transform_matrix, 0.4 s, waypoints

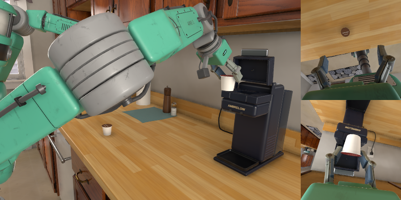R 676 -398 328, 77 -1 -64, 1 100 -1, 46. L 462 88 232, 0 0 -100, 0 -100 0, 116. Base. Camera 108 -785 398, 56 80 -23, 82 -57 2
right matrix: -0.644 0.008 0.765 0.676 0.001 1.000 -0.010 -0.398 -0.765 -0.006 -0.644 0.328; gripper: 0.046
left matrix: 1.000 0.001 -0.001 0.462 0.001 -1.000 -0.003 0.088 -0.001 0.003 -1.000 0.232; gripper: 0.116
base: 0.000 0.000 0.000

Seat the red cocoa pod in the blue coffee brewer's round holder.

right matrix: -0.644 0.009 0.765 0.676 0.005 1.000 -0.007 -0.403 -0.765 -0.001 -0.644 0.327; gripper: 0.044
left matrix: 1.000 0.001 -0.001 0.462 0.001 -1.000 0.001 0.084 -0.001 -0.001 -1.000 0.232
base: 0.000 -0.002 0.000
